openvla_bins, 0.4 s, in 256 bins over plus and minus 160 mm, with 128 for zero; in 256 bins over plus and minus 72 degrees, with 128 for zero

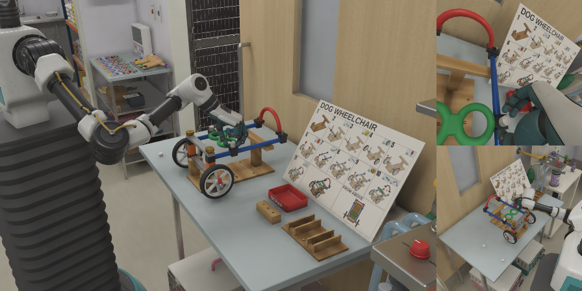R 46 -13 1366, 7 90 44, 100 -3 -9, 26, tips 15 26 124, 24 67 126, 6 68 125, -10 40 66, -22 39 59. Base. Camera 734, -5 -91 -42

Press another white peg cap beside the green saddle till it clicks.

128 129 128 128 128 128 48 128 131 129 128 123 128 128 124 128 128 128 128 128 128 128 128 128 128
